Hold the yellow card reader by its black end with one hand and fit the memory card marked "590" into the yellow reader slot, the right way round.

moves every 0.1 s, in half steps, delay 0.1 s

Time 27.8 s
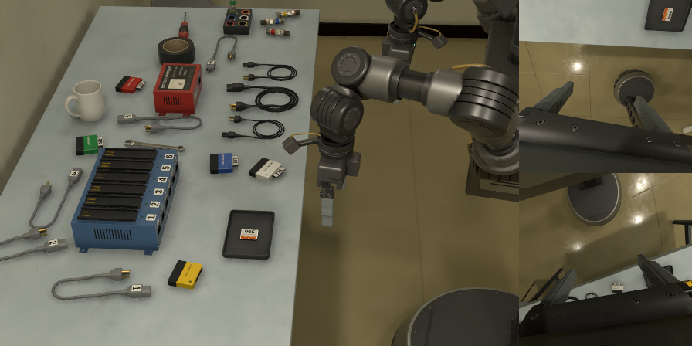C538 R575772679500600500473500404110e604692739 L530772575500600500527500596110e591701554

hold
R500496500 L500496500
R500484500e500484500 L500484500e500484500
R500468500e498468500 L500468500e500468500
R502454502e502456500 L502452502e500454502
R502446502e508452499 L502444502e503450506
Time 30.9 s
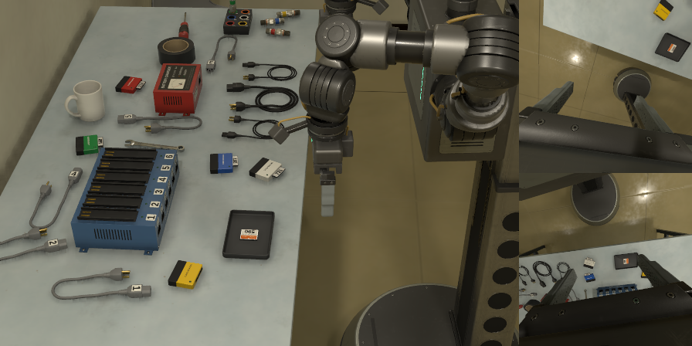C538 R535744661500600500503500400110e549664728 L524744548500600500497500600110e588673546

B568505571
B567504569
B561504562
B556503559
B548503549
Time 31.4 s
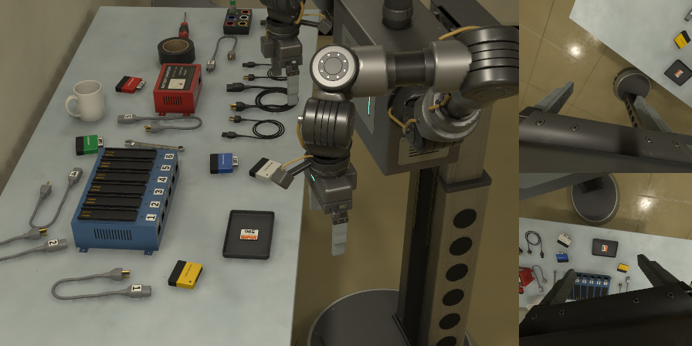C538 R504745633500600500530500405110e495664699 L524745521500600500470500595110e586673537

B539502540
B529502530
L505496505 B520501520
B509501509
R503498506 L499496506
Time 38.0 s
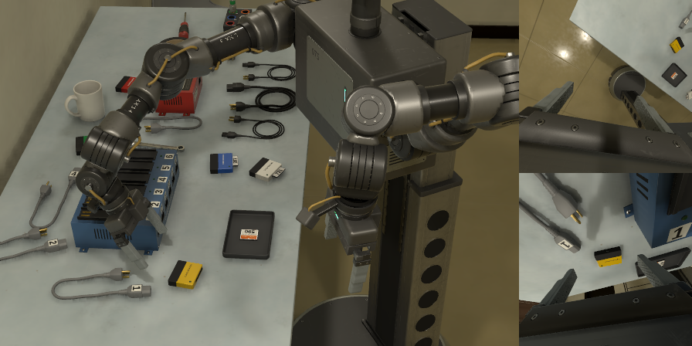C538 R433829608548587487526500596110e442747663 L529752512490599511475487596110e595680530

L507548507515528522500e550562468
L503554510515530526500e547574465
L498558518515534528500e543582465
L491562523514536530500
L483566526514538532500
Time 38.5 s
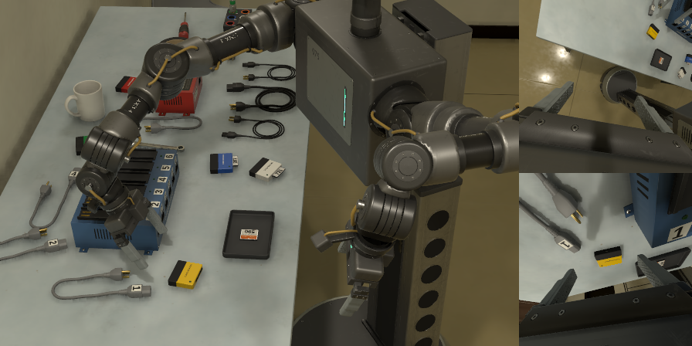C538 R433829608548587487526500596110e442747663 L530768516472591532512470595110e609702519

L474566533512542534500e515604462
L465568542510544535500e505614460
R500500500 L453566553509546539500e489620462
L442562565509550543500e472618466
L432556576507552545500e456614468
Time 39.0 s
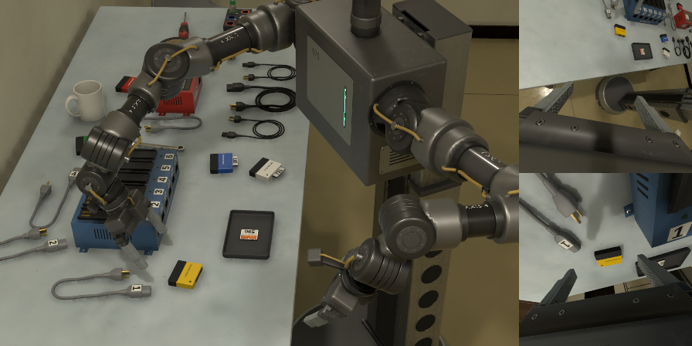C538 R434829608548587487526500596110e442747663 L521784526462576552554472580110e610726511

L424550591504556549500e439616472
L419538601502558551500e422604476
L417530617499562554500e405598482
L416514627497564558500e389586488
L423508636497566558500e377574497
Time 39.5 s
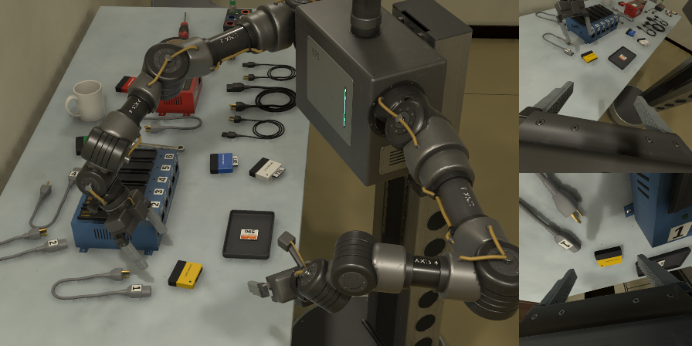C538 R434829608548587487526500596110e442747663 L499795556467556576594511532110e586759504

L428500642495566560500e366560506
L437494647492566562500e355546514
L448492645490566561500e354526522
L460492642488568561500e349508532
L471494635484568561500e356492541
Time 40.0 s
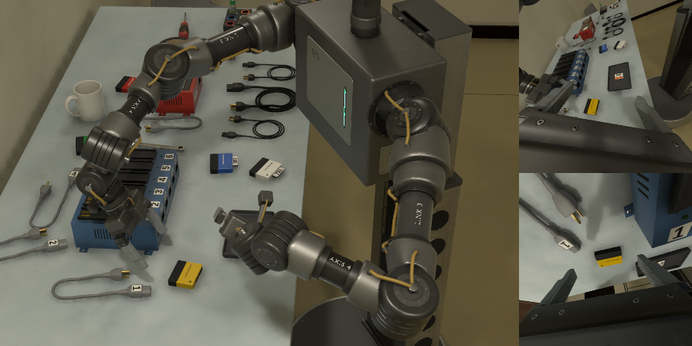C538 R433829608548587487526500596110e442747663 L484794590487550586580557479110e555769506

L480500629482568560500e357480551
L489504620481568558500e364468560
L498508611481568558500e369454568
L506514601479570558500e380448576
L509518590477570554500e391444583
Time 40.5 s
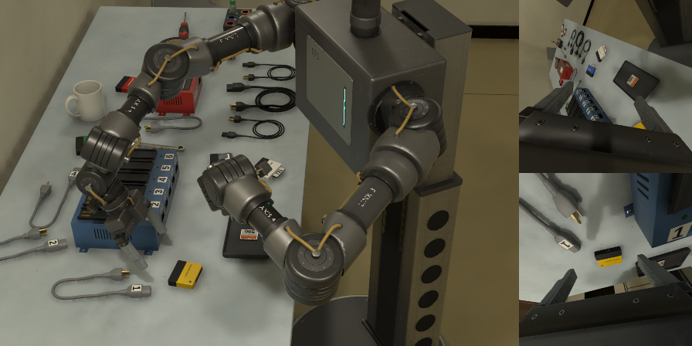C538 R433829608548587487526500596110e442747663 L481796625512565575504575434110e512760525

L512520578477568552500e401434586
L514524564478568548500e417428586
L514526552476566545500e426430590
L513528540475566541500e436430593
L510528530475562537500e450432593
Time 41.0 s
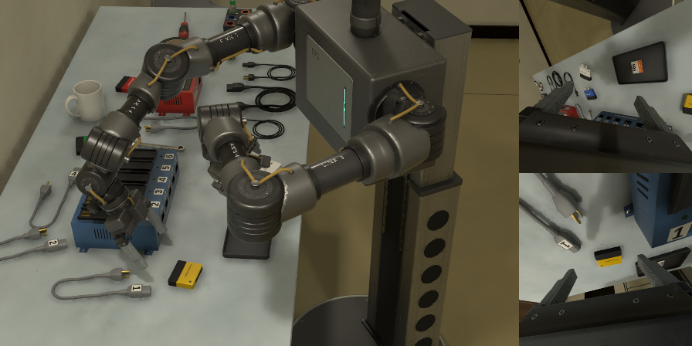C538 R433829608548587487526500596110e442747663 L484801640519584551440551438110e493746544

L507528521475560535500e459438586
L504526513476556531500e469442587
L503524506476552527500e476448580
L500522502477548523500e482452576
L498520498479544520500e488460565
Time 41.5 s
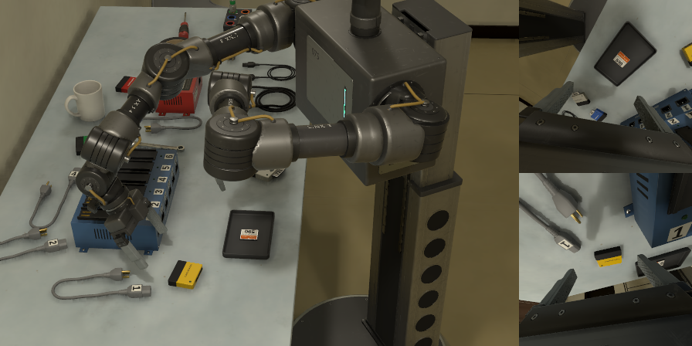C538 R434829608548587487526500596110e442747663 L485809644511597520404515476110e482728571

L497516496482540516500e493466560
L497512494482534514500e495470554
L495510493484528512500e498474548
L497508496487522508500e499478540
L497506496491516507500
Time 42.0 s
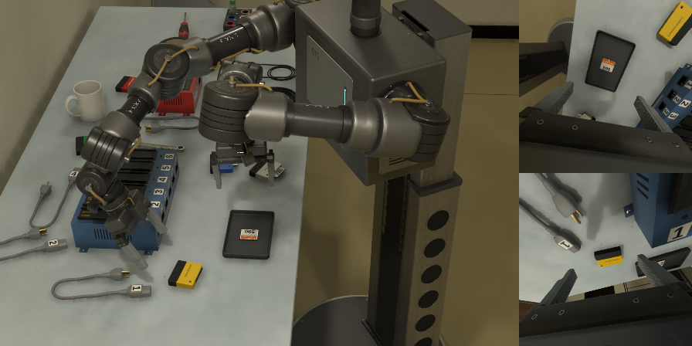C538 R434829608548587487526500596110e442747663 L484812643503600504400503503110e481721582

L497504496493510505500
hold
L500500500500502500500
hold
hold
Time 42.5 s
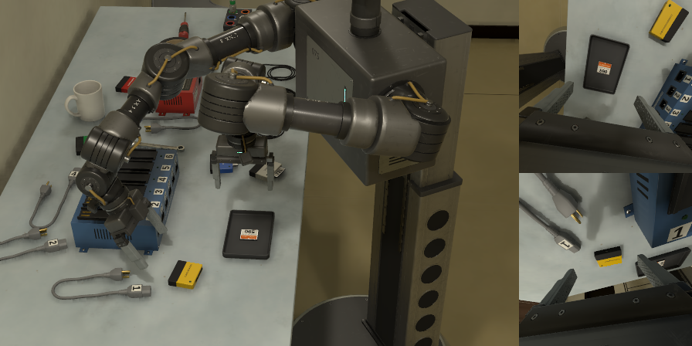C538 R433829608548587487526500596110e442747663 L484813642500600500400500510110e481719586

R504504500500500500476 L502510500500500500460
R508510499 L504522500500500500460
R516520498 L504542502500500500460
R523528497 L504558502500500500461
R525534497 L506570503
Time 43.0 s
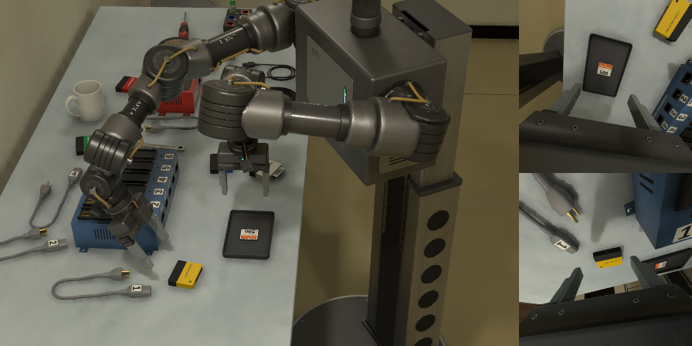C538 R437833608548587487526500596086e441749664 L485821643500600500400500510070e479726588

R527536497 L508572503
R525536497 L506570503
R523532495 L506566501
R519528496 L504556500
R517524496 L504548500
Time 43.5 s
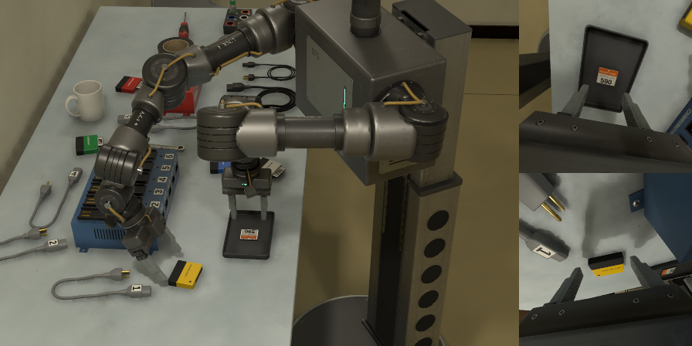C538 R443842607548587487526500597086e441756665 L486839643501600500400501510060e478741590

R512520498 L502538500
R508516497 L500530500
R506510499 L500520500
R504508499 L500512500
hold
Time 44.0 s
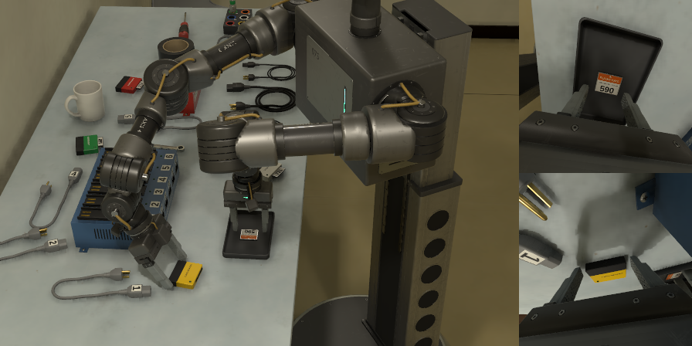C538 R445846606548587487526500596086e442758665 L486846643500600500400500510060e477746591

hold
hold
R502500502500502502500 L500500502
R502500502500502502460 L500502502498500502460
R502500502500500500460 L500502502498500500460
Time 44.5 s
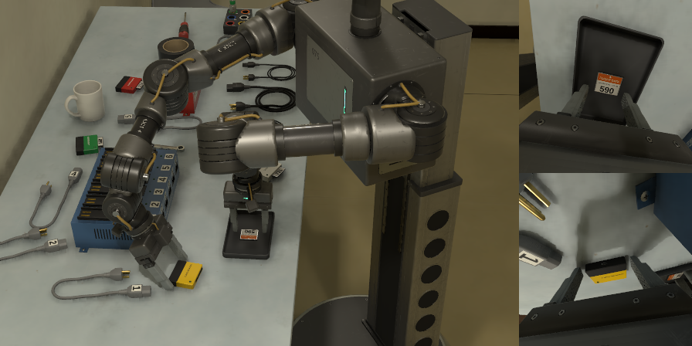C538 R445846606547587487527500596086e441759666 L486847643500600500400500510060e477747592

R500500500500500500460 L500500502500500500460
R500500500500500500460 L500500500500498500460
R500500500500500500460 L500500500500498500490
R500500500500500500490 L500500500500500500490
R500500500500500500490 L500498500500500500490
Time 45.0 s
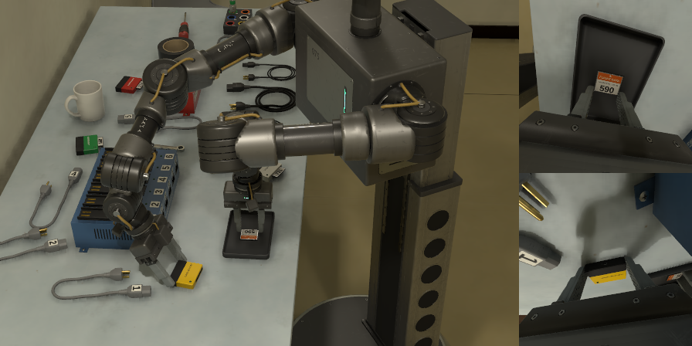C538 R445846606547587487527500596069e441759666 L486847644500600500400500509042e477747592

R500500500500500500490 L500486500
L500470500
L500442498
L500422496500496500500e503432490
L499422492500476500500e506434487
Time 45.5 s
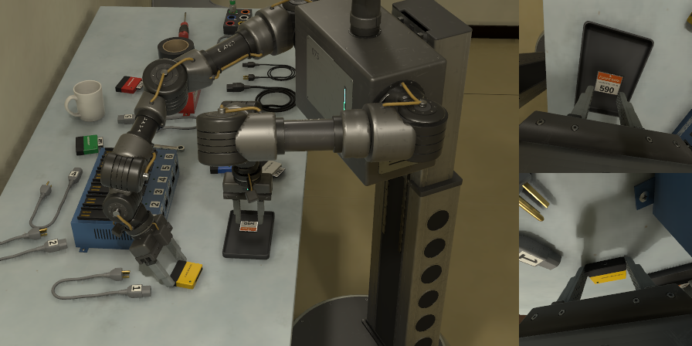C538 R445846606548587487527500596069e441759666 L486836643500600500400500508042e478738590

L498436486500454500500
L497456479500442500500
L497474479500440498500
L497484479500440498500
L498490480498442500500
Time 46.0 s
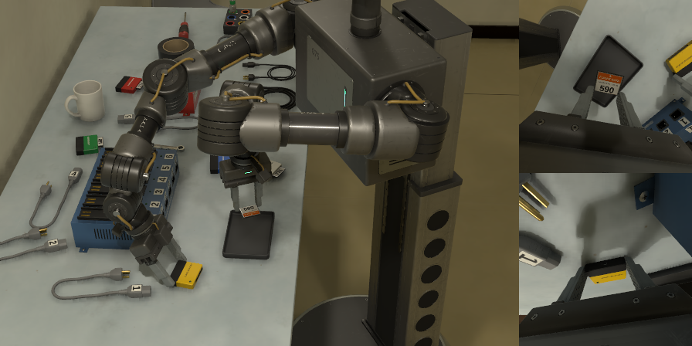C538 R445846606548587487527500596069e441759666 L485825639500600500408500460042e479731584

L498494480498442500500
L496496481500442500500e506482487
L497498479500440500500e506474485
L497498479500442500500e506484485
L498500482500442500500
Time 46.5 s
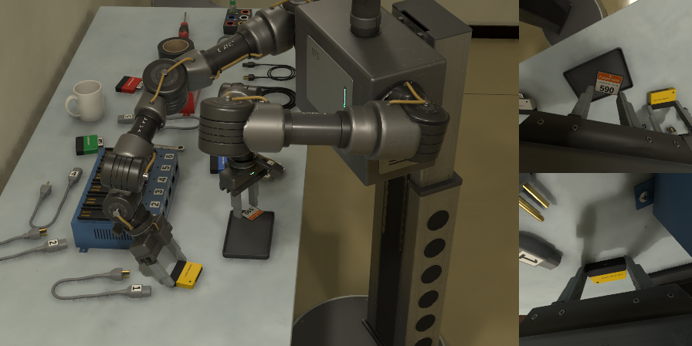C538 R445846606548587487527500596069e441759666 L484824633500600500442500419042e480727579

L497500479500442500500
L497502479500440500500
L497502479500440500500
L497502479500442500500
L497502479500442500500
